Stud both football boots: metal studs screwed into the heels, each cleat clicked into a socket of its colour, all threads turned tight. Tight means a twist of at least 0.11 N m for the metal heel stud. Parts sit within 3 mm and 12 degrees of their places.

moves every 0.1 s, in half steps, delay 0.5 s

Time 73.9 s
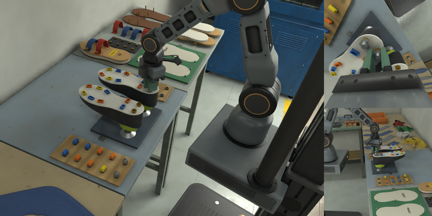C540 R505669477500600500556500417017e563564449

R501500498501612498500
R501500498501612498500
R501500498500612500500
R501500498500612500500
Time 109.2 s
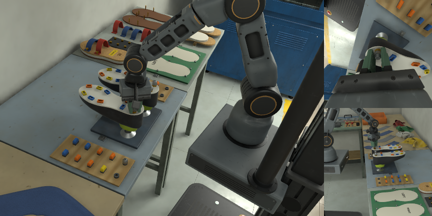C540 R492669446500600500404500473017e557565439

R500500500500584500500
R500500500500566500500
R500500500502546500500
R500500500500524500500
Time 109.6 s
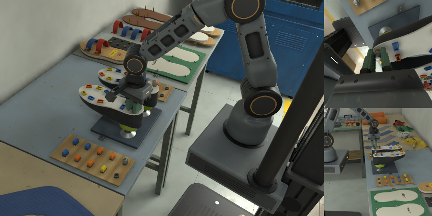C540 R492669446500600500423500564017e557565439

hold
hold
R500500500500500500510
R500500500500500500507
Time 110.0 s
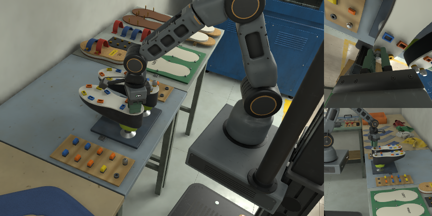C540 R492669446500600500478500597017e557565439

hold
hold
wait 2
R500500500500496500500
R500500500500472500500
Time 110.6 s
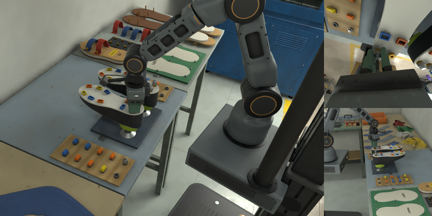C540 R492669446500600500488500599017e557565439

R500500500500446500500
R500500500500420500500
R500500500500400500500
R500498502500394500500
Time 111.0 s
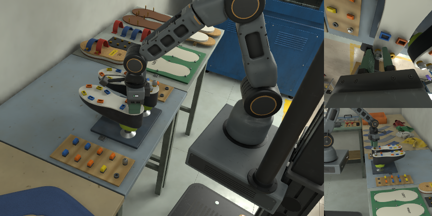C540 R492669446500600500488500599024e557565439

R502498501498392500500
R502500500498392499500
R500500500500392500500
R498500500500392500500
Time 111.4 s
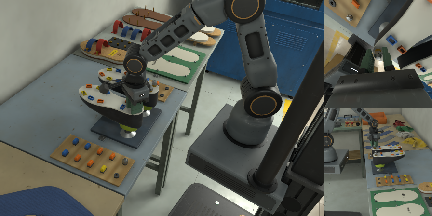C540 R492669445500600500451500587024e557565439

R500500500498392500500
R500500500498392500500
R500500500500392500500
R500500500500392500500
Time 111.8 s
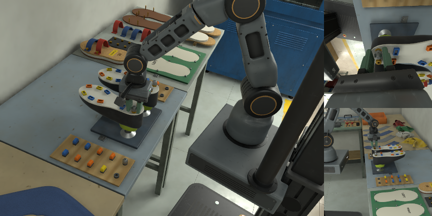C540 R492669446500600500401500514024e557565439

R500500500498392500500
R500500500498392500500
R500500500500392500500
R500500500500392500500
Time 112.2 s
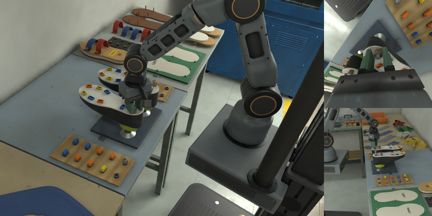C540 R492669446500600500417499444024e557565439

R500500500500390500500
R500500500500392500500
R500500500500392500500
R500500500500392500500
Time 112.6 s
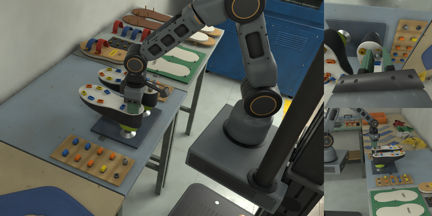C540 R492669446499600499495499400024e557565439

R500500500498392500500
R500500500498392499500
R500500502500394500500
R500500502500404500500
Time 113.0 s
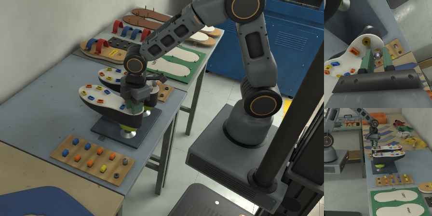C540 R492669445500600500571500429024e557565439

R502498500500420500500
R500500500500442500500
R500500500500462500476
R500500500498480500500
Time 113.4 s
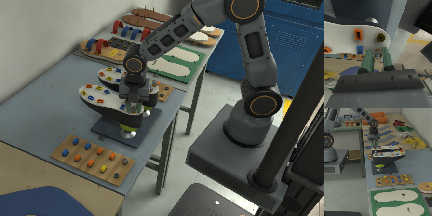C540 R492669446500600500600500505024e557565439

hold
hold
hold
hold
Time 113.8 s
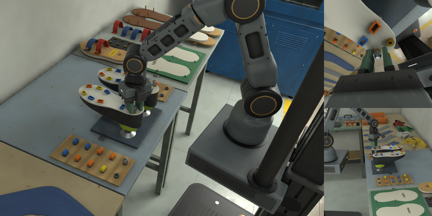C540 R492669446500600500583500556024e557565439

R500500500502504500500
R500500500502518500500
R500500500500536500500
R500500500500556500500
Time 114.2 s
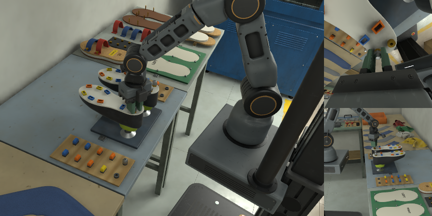C540 R492669445500600500580500560018e557565439

R500500500500576500500
R500500500500594500500
R500500500502606500500
R500500500502610500500
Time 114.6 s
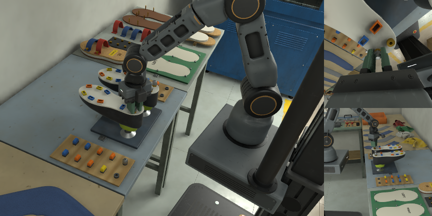C540 R492669445500600500585500552017e557565439

R500500500502612500500
R500500500502612500500
R500500500502612500500
R500500500500612500500
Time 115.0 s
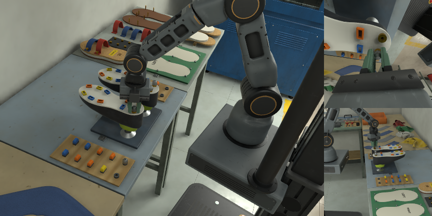C540 R492669445500600500600500492017e557565439

R500500500500612500500
R502500500502612500500
R502500500502612500500
R502500500502612500500
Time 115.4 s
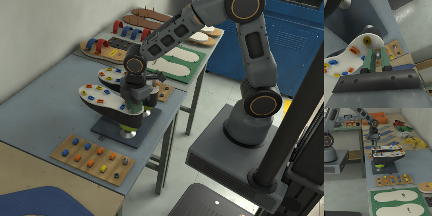C540 R492669446500600500559500419017e557565439

R502500500500612500500
R500500500500612500500
R500500500501612498500
R500500500502610500500
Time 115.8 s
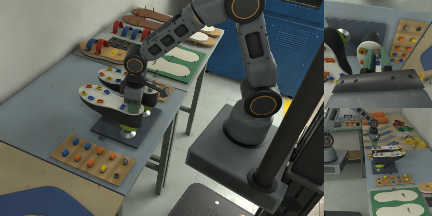C540 R492669446500600500477500403017e557565439

R500500500502612500500
R500500500502612500500
R500500500502612500500
R500500500502612500500
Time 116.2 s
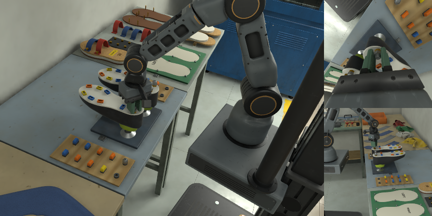C540 R492669446499600500417499445017e557565439

R500500500500610500500
R500500500500600500500
R500500500502584500500
R500500500502564500500
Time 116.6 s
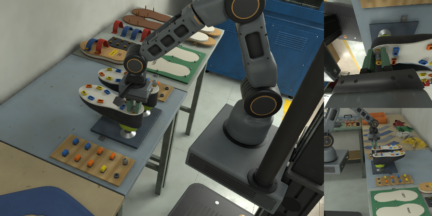C540 R492669446500600500404500526017e557565439

R500500500500546500500
R500500500500524500500
R500500500502508500500
hold
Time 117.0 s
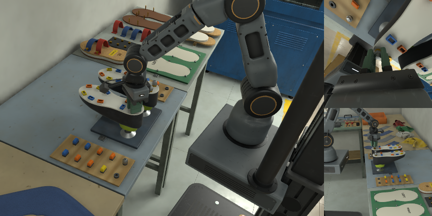C540 R492669446500600500454500589017e557565439

R500500500500500500500
hold
hold
R500500500500500500510
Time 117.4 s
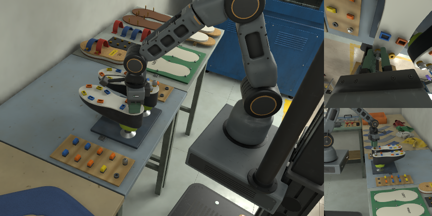C540 R492669446500600500488500599017e557565439

R500500500500500500507
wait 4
R500500500500496500500
R500500500500472500500
R500500500500444500500
R500500500500416500500
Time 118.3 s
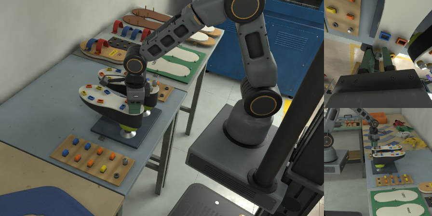C540 R492669446500600500489500599024e557565439

R500500500498396500500
R500500502498388500500
R500500502500386500500
R500500500500386500500
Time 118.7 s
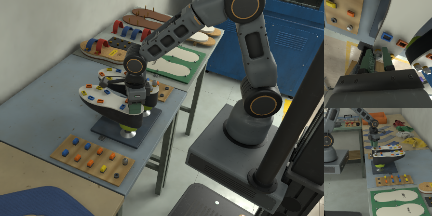C540 R492669445500600500474500596024e557565439

R500500498498386500500
R500500500498386500500
R500500502500386500500
R500500500500386500500
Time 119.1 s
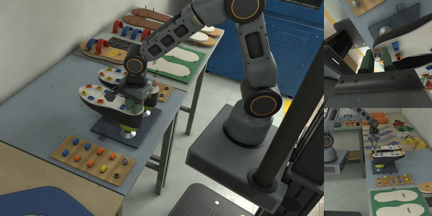C540 R492669446500600500413500549024e557565439

R500500500500386500500
R500500500500386500500
R500500500498386499500
R500500500498386499500
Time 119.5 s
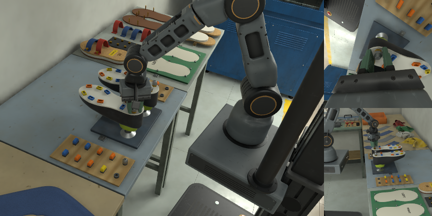C540 R492669446499600500403499474024e557565439

R500500500500386500500
R502500500500386500500
R500500500498388500500
R500500500498402500500
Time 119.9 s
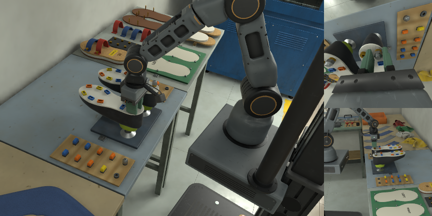C540 R492669446500600500468500405024e557565439

R500500500500418500500
R500500500500442500500
R500500500500462500476
R500500502500480500500
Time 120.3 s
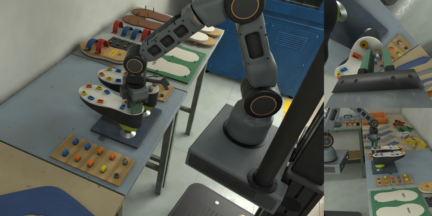C540 R492669445500600500553500415024e557565439

hold
hold
hold
hold
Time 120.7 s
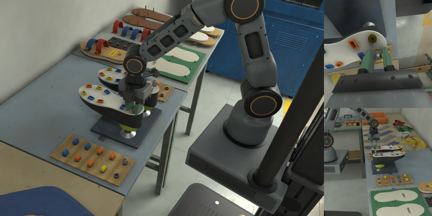C540 R492670445500600500588500452024e557565439

R500498500500504500500
R500498500500518500500
R500498500500536500500
R500498500500558500500
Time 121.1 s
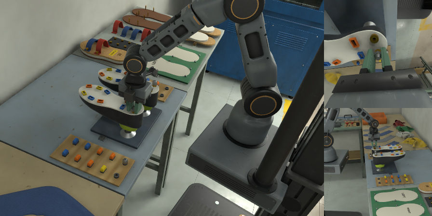C540 R492670446500600500592500461018e557565439

R500500500500576500500
R500500500502590500500
R500500500502600500500
R500500500502606500500
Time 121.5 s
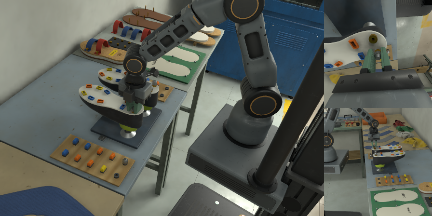C540 R492670446500600500587500452017e557565439

R500500500502608500500
R500500500502608500500
R500500500502608500500
R500500500502606500500
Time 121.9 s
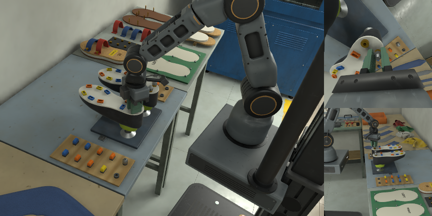C540 R492670446500600500543500410017e557565439

R500500500502608500500
R500500500502608500500
R500500502502606500500
R500500502502606500500
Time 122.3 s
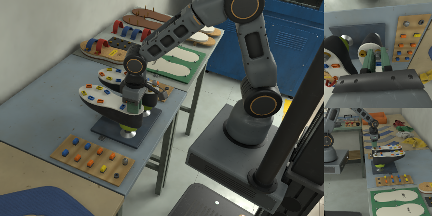C540 R492670445500600500463500407017e557565439

R500500502502606500500
R500500502502594500500
R500500502501576498500
R500500502501562498500
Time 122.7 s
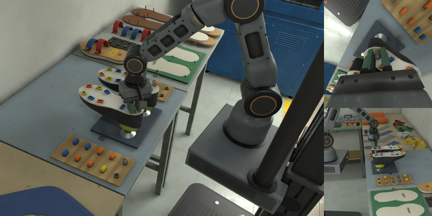C540 R492670445500600499410499456017e557565439

R500500502502550500500
R502500501502540500500
R502500501502534500500
R502500501500528500500
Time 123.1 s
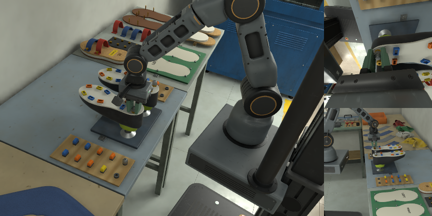C540 R492670445499600500407499538017e557565439

R502500501500522500500
R502500501500514498500
hold
hold
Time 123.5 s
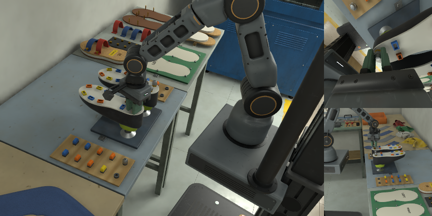C540 R492670445500600500427500568017e557565439

R502500501500500500510
R502500501500500500507
hold
hold
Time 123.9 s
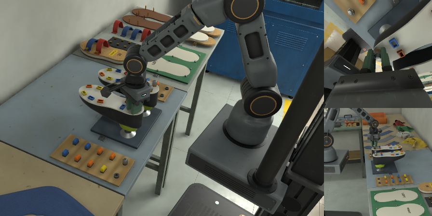C540 R492670445500600500437500577017e557565439

hold
R500498500
R500496498
R500482500
R500460498500494500500
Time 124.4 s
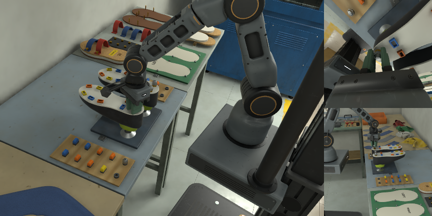C540 R492670446500600500437500578020e557565439

R497432488500470500500
R495414472500442500508
R492428444500420500500
R489462420500408500500
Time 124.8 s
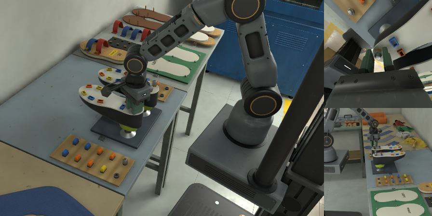C540 R492669446500600500437500578024e557565439

R488510417500404498500
R489552429500402498500
R491576445498402500500
R494588458498402500500
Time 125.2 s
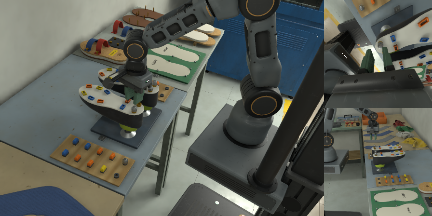C540 R491653441499600500416499555024e564562438

R499598469498402500500
R498606476498404500500
R498608484498414500500
R500604490500430500500
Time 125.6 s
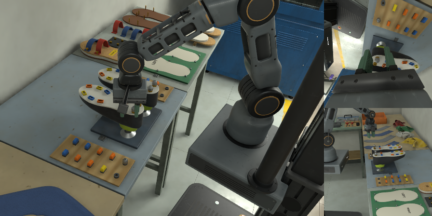C540 R489658424500600501402500483032e562563433

R501580496500458500500
R500552498
R500526500
R500510502
